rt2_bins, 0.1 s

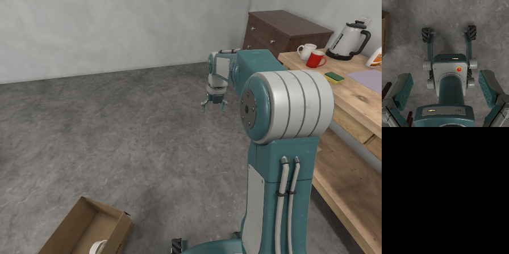R 550 3 1021, 1 1 -100, 0 -100 -1, 70. Base. Head -6 46. Camera 22 145 1484, 69 -7 -72, -10 -100 0

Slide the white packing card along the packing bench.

0 128 128 128 128 128 128 1 126 127 125 128 128
